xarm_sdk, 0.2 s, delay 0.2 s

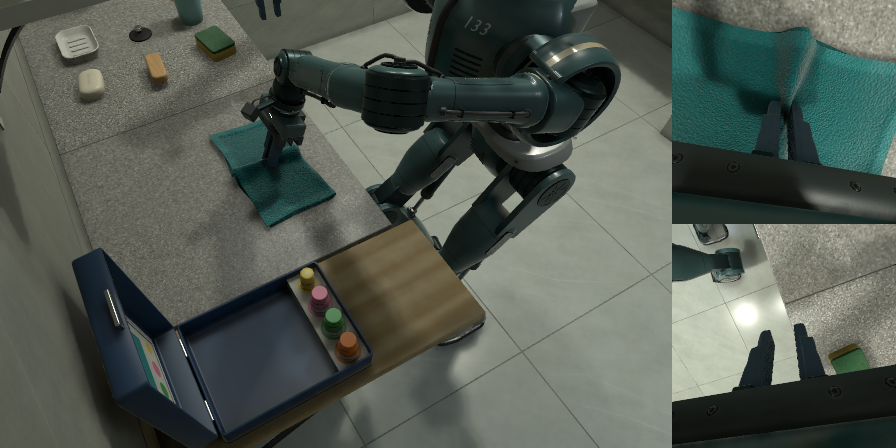R 370 -330 166, 1 18 -98, 100 0 1, 22. L 477 -47 27, 34 6 -94, 13 -99 -1, 9. Base. Camera 632 701 837, -22 -54 -81, -93 38 0
right.set_servo_cartesian([370.4, -329.6, 165.7, 179.4, -10.1, 90.2])
right.set_gripper_position(173)
left.set_servo_cartesian([476.6, -47.3, 27.5, -179.4, -20.4, 7.4])
left.set_gripper_position(72)
base.move(0.0, 0.0, 0.0)

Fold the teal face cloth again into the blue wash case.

right.set_servo_cartesian([370.2, -329.5, 165.9, 179.4, -10.2, 90.2])
left.set_servo_cartesian([476.0, -47.0, 106.6, -179.4, -20.4, 7.4])
left.set_gripper_position(42)
base.move(0.0, 0.1, 0.0)
